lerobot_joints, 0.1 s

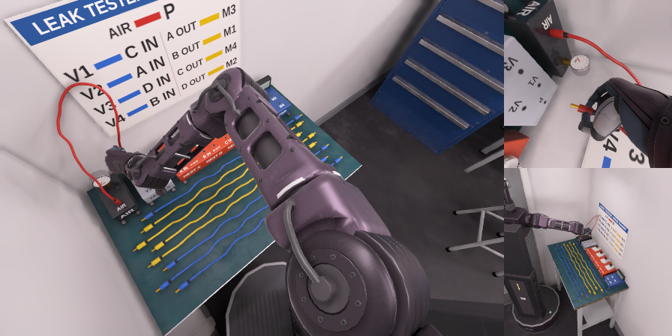R joints 44 73 -84 88 -10 -50 52, 465 -534 942, 12 -82 -57, 99 14 0, 1, tips 14 28 90, 16 46 91, 6 37 53, -8 34 48, -17 31 46. Torso joints 796. Base. Camera 168 -174 1525, -8 -44 -89, -99 10 4
{"j1.pos": 43.6, "j2.pos": 73.2, "j3.pos": -84.4, "j4.pos": 88.4, "j5.pos": -9.7, "j6.pos": -50.2, "j7.pos": 52.2, "grip.pos": 2, "thumb_x.pos": 14.0, "thumb_y.pos": 28.1, "thumb_z.pos": 90.2, "index_x.pos": 16.0, "index_y.pos": 46.4, "index_z.pos": 91.0, "middle_x.pos": 5.7, "middle_y.pos": 37.4, "middle_z.pos": 52.9, "ring_x.pos": -8.0, "ring_y.pos": 34.4, "ring_z.pos": 48.2, "little_x.pos": -16.5, "little_y.pos": 31.4, "little_z.pos": 46.1, "t1.pos": 795.9, "forward.pos": 0.0, "left.pos": 0.0, "turn_left.pos": 0.0}

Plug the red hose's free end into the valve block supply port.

{"j1.pos": 40.1, "j2.pos": 65.3, "j3.pos": -84.2, "j4.pos": 72.0, "j5.pos": -17.5, "j6.pos": -44.8, "j7.pos": 58.5, "grip.pos": 0, "thumb_x.pos": 17.8, "thumb_y.pos": 50.5, "thumb_z.pos": 75.1, "index_x.pos": 20.0, "index_y.pos": 26.2, "index_z.pos": 75.8, "middle_x.pos": 5.7, "middle_y.pos": 37.4, "middle_z.pos": 52.8, "ring_x.pos": -8.2, "ring_y.pos": 34.6, "ring_z.pos": 47.6, "little_x.pos": -15.9, "little_y.pos": 31.5, "little_z.pos": 46.5, "t1.pos": 796.0, "forward.pos": -0.1, "left.pos": 0.0, "turn_left.pos": 0.0}
